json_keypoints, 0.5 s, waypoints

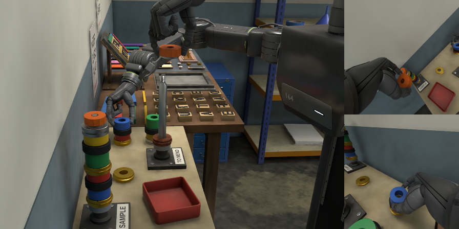R 557 -221 914, 0 59 -81, 100 -1 0, 25, tips 13 14 104, 13 65 105, 5 38 53, -9 36 47, -18 35 43. L 549 119 1194, 0 0 -100, -93 36 0, 20, tips 14 -17 104, 13 -61 106, 5 -37 53, -8 -36 47, -18 -35 42. Base. Camera 782 724 1346, -34 -86 -39, -93 36 3
{"right": {"points": [556.5, -291.4, 1010.5, 534.4, -220.7, 913.5, 579.2, -220.9, 913.5], "thumb": [13.1, 14.1, 104.5], "index": [12.9, 65.1, 105.4], "middle": [5.4, 37.7, 52.6], "ring": [-8.7, 35.7, 47.4], "little": [-18.4, 35.5, 42.7]}, "left": {"points": [548.6, 118.3, 1314.4, 530.3, 126.1, 1194.4, 567.6, 111.5, 1194.5], "thumb": [14.1, -16.6, 104.2], "index": [13.5, -61.0, 105.7], "middle": [5.4, -37.4, 53.0], "ring": [-8.2, -35.9, 47.3], "little": [-18.3, -35.2, 42.5]}, "base": [0.0, 0.0, 0.000]}

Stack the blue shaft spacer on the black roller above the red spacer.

{"right": {"points": [532.8, -263.3, 1052.8, 503.4, -192.6, 955.8, 562.4, -192.9, 955.7], "thumb": [12.8, 1.4, 104.5], "index": [12.7, 77.1, 105.4], "middle": [5.4, 36.7, 57.6], "ring": [-8.6, 34.8, 48.5], "little": [-18.4, 35.5, 44.7]}, "left": {"points": [548.9, 118.1, 1314.4, 537.6, 123.1, 1194.4, 560.8, 114.1, 1194.4], "thumb": [15.9, -38.5, 98.2], "index": [15.3, -39.6, 99.3], "middle": [5.4, -37.4, 52.9], "ring": [-8.3, -35.1, 48.1], "little": [-18.0, -35.3, 42.3]}, "base": [-0.2, 0.0, 0.000]}
